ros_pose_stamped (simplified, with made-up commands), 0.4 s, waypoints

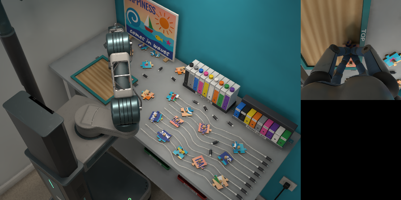R 444 164 38, 0 0 -100, 63 -78 0, 7, tips 0 -12 157, 12 0 157, 0 13 157, -13 0 157. Base. Camera -429 -682 1270, 51 37 -77, 60 -80 1
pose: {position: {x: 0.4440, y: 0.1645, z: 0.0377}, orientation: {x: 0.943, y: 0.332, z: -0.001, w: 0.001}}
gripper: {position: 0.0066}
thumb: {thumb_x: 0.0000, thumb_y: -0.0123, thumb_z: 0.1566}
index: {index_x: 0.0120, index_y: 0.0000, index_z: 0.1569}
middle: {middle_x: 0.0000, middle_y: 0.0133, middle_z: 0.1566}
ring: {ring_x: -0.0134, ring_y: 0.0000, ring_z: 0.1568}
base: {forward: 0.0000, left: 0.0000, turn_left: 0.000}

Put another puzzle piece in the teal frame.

pose: {position: {x: 0.4440, y: 0.1649, z: 0.0332}, orientation: {x: 0.943, y: 0.333, z: 0.000, w: 0.001}}
gripper: {position: 0.0000}
thumb: {thumb_x: 0.0000, thumb_y: -0.0042, thumb_z: 0.1525}
index: {index_x: -0.0019, index_y: 0.0000, index_z: 0.1490}
middle: {middle_x: 0.0000, middle_y: -0.0004, middle_z: 0.1488}
ring: {ring_x: 0.0001, ring_y: 0.0000, ring_z: 0.1494}
base: {forward: 0.0001, left: 0.0000, turn_left: 0.000}
